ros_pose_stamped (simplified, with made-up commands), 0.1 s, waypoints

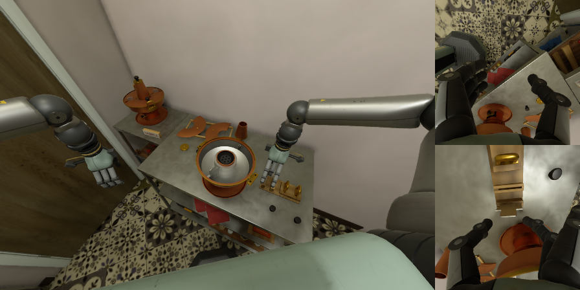R 463 -333 140, -2 2 -100, -82 58 2, 54, tips 0 -37 145, 23 102 129, 0 35 147, -23 102 129. L 502 340 210, 0 0 -100, 99 16 0, 74, tips 0 47 145, 23 -44 146, 0 -45 147, -23 -45 147. Base. Head -10 48. Camera 132 -13 730, 65 -11 -75, -17 -99 0
right_pose: {position: {x: 0.4626, y: -0.3335, z: 0.1403}, orientation: {x: 0.461, y: -0.887, z: -0.012, w: 0.003}}
right_gripper: {position: 0.0539}
right_thumb: {thumb_x: 0.0000, thumb_y: -0.0368, thumb_z: 0.1448}
right_index: {index_x: 0.0230, index_y: 0.1024, index_z: 0.1294}
right_middle: {middle_x: 0.0000, middle_y: 0.0348, middle_z: 0.1468}
right_ring: {ring_x: -0.0230, ring_y: 0.1024, ring_z: 0.1290}
left_pose: {position: {x: 0.5023, y: 0.3400, z: 0.2103}, orientation: {x: 0.649, y: 0.760, z: 0.000, w: 0.002}}
left_gripper: {position: 0.0741}
left_thumb: {thumb_x: 0.0000, thumb_y: 0.0467, thumb_z: 0.1448}
left_index: {index_x: 0.0230, index_y: -0.0444, index_z: 0.1463}
left_middle: {middle_x: 0.0000, middle_y: -0.0451, middle_z: 0.1469}
left_ring: {ring_x: -0.0230, ring_y: -0.0449, ring_z: 0.1467}
base: {forward: 0.0000, left: 0.0000, turn_left: 0.000}
head: {pan: -0.172, tilt: 0.845}

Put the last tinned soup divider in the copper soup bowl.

right_pose: {position: {x: 0.4611, y: -0.3314, z: 0.1233}, orientation: {x: 0.461, y: -0.888, z: -0.001, w: -0.002}}
right_gripper: {position: 0.0536}
right_thumb: {thumb_x: 0.0000, thumb_y: -0.0366, thumb_z: 0.1448}
right_index: {index_x: 0.0230, index_y: 0.1017, index_z: 0.1300}
right_ring: {ring_x: -0.0230, ring_y: 0.1015, ring_z: 0.1301}
left_pose: {position: {x: 0.5025, y: 0.3400, z: 0.2102}, orientation: {x: 0.649, y: 0.760, z: 0.000, w: 0.002}}
left_gripper: {position: 0.0747}
left_thumb: {thumb_x: 0.0000, thumb_y: 0.0469, thumb_z: 0.1447}
left_index: {index_x: 0.0230, index_y: -0.0443, index_z: 0.1462}
left_middle: {middle_x: 0.0000, middle_y: -0.0447, middle_z: 0.1469}
left_ring: {ring_x: -0.0230, ring_y: -0.0452, ring_z: 0.1466}
base: {forward: 0.0000, left: 0.0003, turn_left: 0.000}
